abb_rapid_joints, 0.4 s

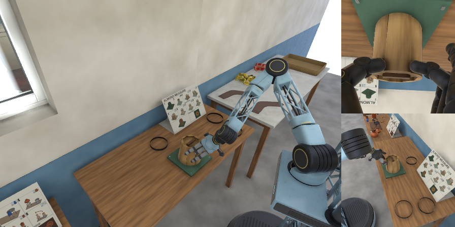R joints 56 60 71 141 -123 65 23, 618 -23 157, 55 -17 -82, 27 96 -1, 41, tips 0 -34 159, 30 95 176, 0 31 160, -30 104 173. Torso joints 557. Base. Camera 339 910 1130, 38 -71 -59, -88 -48 2
MoveAbsJ [56.2,60.0,71.3,140.7,-122.5,64.7,23.2], vmax, fine, tool0;
g_MoveTo 41.4;
Set_thumb [0.0,-34.0,158.5];
Set_index [30.3,95.1,176.3];
Set_middle [0.0,30.7,160.1];
Set_ring [-30.3,103.9,172.9];
Set_torso [556.6];
Set_base [0.0,0.0,0.0];

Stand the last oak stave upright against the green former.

MoveAbsJ [55.9,60.3,70.7,140.7,-123.1,64.8,23.4], vmax, fine, tool0;
g_MoveTo 43.2;
Set_thumb [0.0,-35.0,158.5];
Set_index [30.3,94.7,176.5];
Set_middle [0.0,31.7,160.1];
Set_ring [-30.3,104.9,172.9];
